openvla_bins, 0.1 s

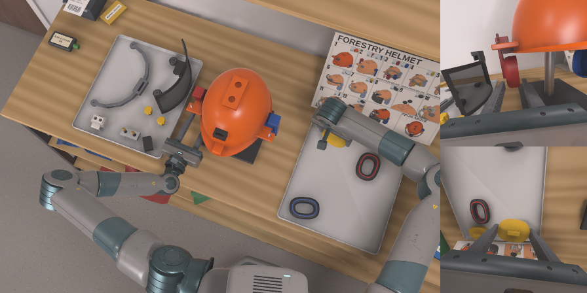R 375 -36 1636, 25 22 94, -81 -49 33, 85. L -65 -97 1699, 42 -84 35, 91 37 -19, 48. Base. Camera 1657, -6 -32 -95

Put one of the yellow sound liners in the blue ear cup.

114 136 122 136 138 137 157 131 139 123 129 132 131 95 128 128 128
